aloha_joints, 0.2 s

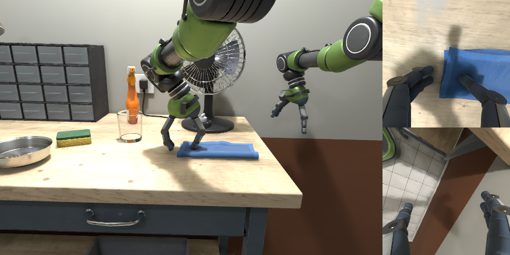R joints 32 22 64 -13 -110 -19, 491 -503 921, 19 -11 -97, 95 -22 21, 126, tips 0 -75 146, 12 74 147, -12 74 147. L joints -18 36 38 33 -94 59, 580 -4 921, 2 2 -100, -72 -69 -3, 47, tips 0 33 145, 12 -32 147, -12 -32 147. Torso joints 813. Camera 83 448 1180, 68 -67 -29, -69 -72 2
[-0.318, 0.630, 0.671, 0.583, -1.636, 1.022, 0.37, 0.000, 0.033, 0.145, 0.012, -0.032, 0.147, -0.012, -0.032, 0.147, 0.560, 0.377, 1.114, -0.218, -1.927, -0.336, 1.00, 0.000, -0.075, 0.146, 0.012, 0.074, 0.147, -0.012, 0.074, 0.147, 0.813]

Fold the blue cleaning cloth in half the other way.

[-0.319, 0.631, 0.663, 0.579, -1.626, 1.021, 0.38, 0.000, 0.033, 0.145, 0.012, -0.031, 0.147, -0.012, -0.031, 0.147, 0.559, 0.378, 1.113, -0.218, -1.927, -0.336, 1.00, 0.000, -0.075, 0.146, 0.012, 0.074, 0.147, -0.012, 0.074, 0.147, 0.813]
